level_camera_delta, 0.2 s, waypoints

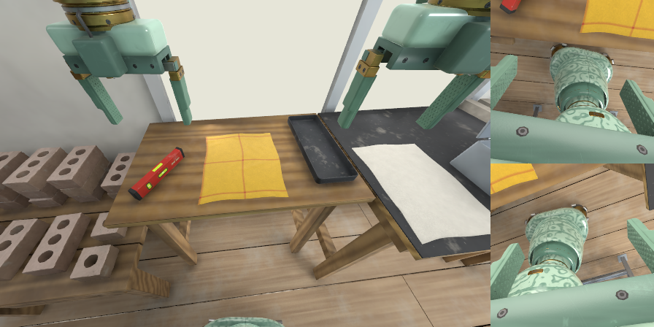R 208 140 215, 0 100 0, 100 0 -1, 110. L -157 156 247, 0 100 0, 100 0 -1, 110. Base. Camera 438, 0 74 67, 100 0 0

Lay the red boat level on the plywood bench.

R500500500 L500500500 B519493501
